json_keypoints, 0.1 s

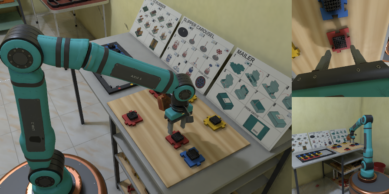R 544 -307 72, 1 1 -100, -99 12 0, 58. Camera -84 -807 893, 52 58 -63, 76 -66 2
{"arm": {"points": [543.6, -307.9, 192.4, 583.0, -311.6, 72.6, 505.5, -302.0, 72.3]}}

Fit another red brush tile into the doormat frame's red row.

{"arm": {"points": [541.5, -322.3, 186.2, 580.6, -327.0, 66.3, 503.0, -317.3, 66.2]}}
